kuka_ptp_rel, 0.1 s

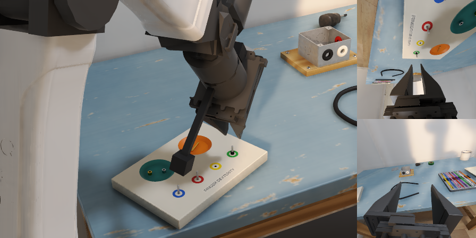R joints -92 -21 166 31 11 106, 230 -438 177, 98 -5 -19, -9 -97 -21, 75. L joints 48 20 113 7 91 -1, 365 -34 67, 44 -46 -77, 74 67 3, 20. Camera -231 254 513, 80 -28 -54, -37 -93 -7

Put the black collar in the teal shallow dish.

L: PTP_REL {A1 -0.24, A2 1.09, A3 -0.17, A4 -0.40, A5 -0.38, A6 0.15}
